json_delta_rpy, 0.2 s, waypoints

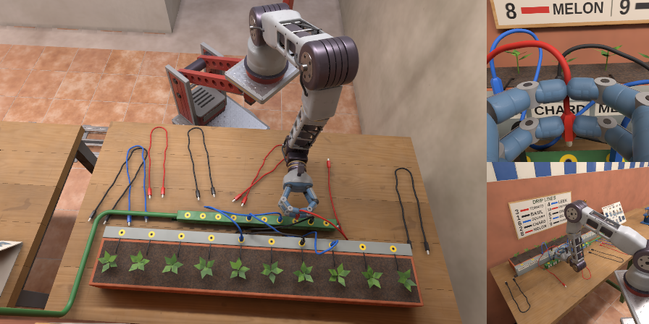R 742 -390 104, 64 -77 1, -77 -64 -1, 0, tips 18 -7 130, 18 7 130, -18 11 129, -18 -11 129. Base. Camera 810 -717 939, -33 36 -87, 72 69 1

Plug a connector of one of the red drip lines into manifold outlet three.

{"arm": {"position": {"x": 0.9, "y": 0.3, "z": -3.9}, "rotation": {"roll": -0.5, "pitch": -0.2, "yaw": 0.0}, "thumb": {"thumb_x": 0.3, "thumb_y": 18.0, "thumb_z": -14.2}, "index": {"index_x": 0.0, "index_y": -28.1, "index_z": -23.4}, "middle": {"middle_x": 0.0, "middle_y": -26.3, "middle_z": -20.3}, "ring": {"ring_x": 0.0, "ring_y": 26.9, "ring_z": -20.0}}, "base": {"forward": 0.1, "left": 0.0, "turn_left": 0.0}}
